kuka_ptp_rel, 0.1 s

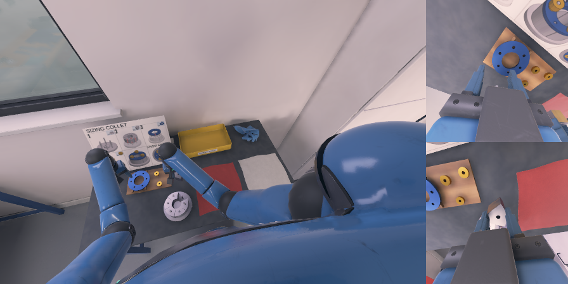R joints -30 17 92 0 -108 40, 472 13 130, 0 0 -100, -17 -99 0, 37. L joints 8 22 82 0 -103 6, 563 280 117, 1 0 -100, 24 -97 0, 54. Torso joints 810. Base. Camera 98 -28 876, 54 -22 -81, -38 -92 0

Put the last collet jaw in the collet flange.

R: PTP_REL {A1 -0.51, A2 -0.70, A3 1.03, A4 0.07, A5 -0.28, A6 -3.08}
R: GRIP(26.8)
